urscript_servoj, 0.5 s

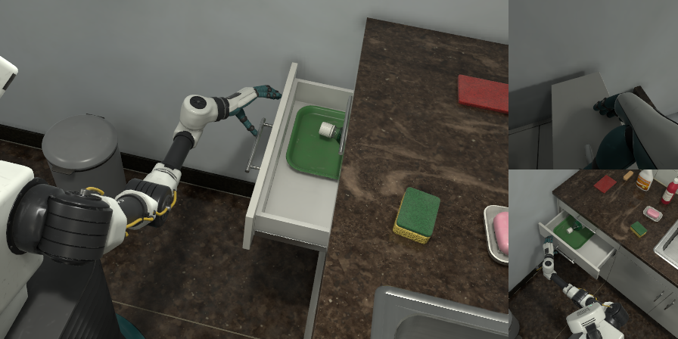R joints 56 1 46 -77 -48 49, 754 -370 669, 17 -75 -64, 83 -24 50, 96, tips 15 -13 123, 21 106 124, 4 107 126, -11 108 121, -28 103 103. Torso joints 120. Camera -295 -517 1710, 63 9 -77, 23 -97 7
servoj([0.9817, 0.0244, 0.8040, -1.3495, -0.8428, 0.8622])
rq_move(0)
set_thumb([0.015, -0.013, 0.123])
set_index([0.021, 0.106, 0.124])
set_middle([0.004, 0.107, 0.126])
set_ring([-0.011, 0.108, 0.121])
set_little([-0.028, 0.103, 0.103])
set_torso([0.120])

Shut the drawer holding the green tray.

servoj([1.0390, 0.2311, 0.6787, -1.2176, -0.6891, 0.9000])
set_index([0.021, 0.106, 0.125])
set_ring([-0.018, 0.104, 0.123])
set_little([-0.028, 0.104, 0.102])
